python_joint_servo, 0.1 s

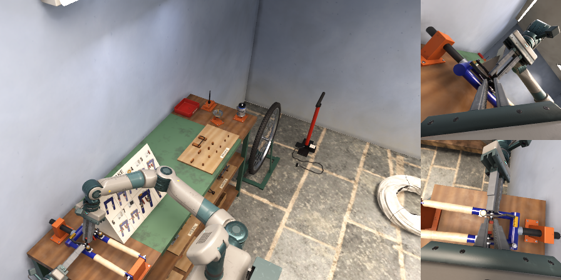R joints 95 18 -76 81 -79 88 -25, 663 26 127, 0 34 -94, 100 0 0, 14. L joints 59 42 -58 86 -29 54 -24, 664 74 110, 0 -100 1, -56 1 83, 18. Torso joints 578. Base. Camera -182 647 1568, 31 -69 -66, -89 -46 6
right.servo_j([1.657, 0.306, -1.320, 1.407, -1.387, 1.538, -0.438])
right.gripper.move(0.014)
left.servo_j([1.038, 0.727, -1.008, 1.497, -0.503, 0.949, -0.423])
left.gripper.move(0.018)
torso.move(0.578)
base.move(0.000, 0.000, 0.000)

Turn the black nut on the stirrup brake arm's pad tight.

right.servo_j([1.659, 0.305, -1.320, 1.405, -1.386, 1.540, -0.438])
left.servo_j([1.123, 0.766, -1.166, 1.505, -0.362, 0.902, 0.090])
left.gripper.move(0.019)
torso.move(0.576)
